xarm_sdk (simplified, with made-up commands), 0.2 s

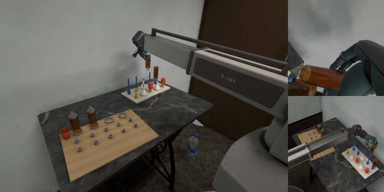R 929 -15 233, 4 -69 -72, 100 6 0, 32, tips 16 22 122, 24 69 123, 6 68 123, -8 28 64, -17 31 56. Base. Camera -5 488 499, 78 -40 -48, -45 -89 1
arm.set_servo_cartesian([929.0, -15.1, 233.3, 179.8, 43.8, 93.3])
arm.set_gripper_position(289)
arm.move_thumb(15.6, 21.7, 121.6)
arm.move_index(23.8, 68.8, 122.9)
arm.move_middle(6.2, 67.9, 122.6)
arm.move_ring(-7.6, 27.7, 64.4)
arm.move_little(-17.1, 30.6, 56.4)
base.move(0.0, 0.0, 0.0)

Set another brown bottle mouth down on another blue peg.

arm.set_servo_cartesian([922.5, -19.5, 233.1, 179.8, 43.8, 93.4])
arm.set_gripper_position(156)
arm.move_thumb(16.8, 33.5, 118.7)
arm.move_index(23.0, 63.5, 122.1)
arm.move_middle(5.9, 62.6, 121.2)
arm.move_ring(-7.7, 27.8, 63.5)
arm.move_little(-16.8, 30.6, 56.7)
base.move(-0.1, 0.0, 0.0)
